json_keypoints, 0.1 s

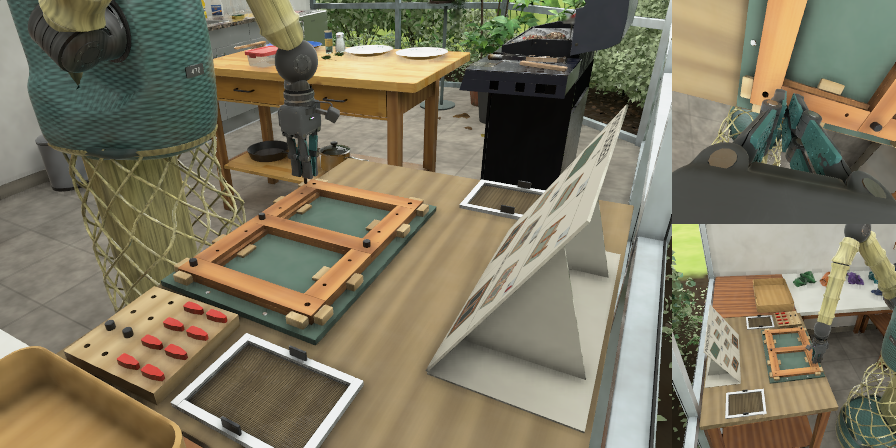R 573 -89 78, -1 -1 -100, -3 -100 1, 7. Base. Camera 1162 -936 493, -46 75 -48, 87 49 -5
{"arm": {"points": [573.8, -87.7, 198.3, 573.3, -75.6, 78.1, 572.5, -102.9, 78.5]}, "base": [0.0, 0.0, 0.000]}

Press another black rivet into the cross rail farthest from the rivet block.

{"arm": {"points": [575.4, -62.1, 197.1, 574.8, -52.0, 77.1, 574.1, -72.3, 77.1]}}
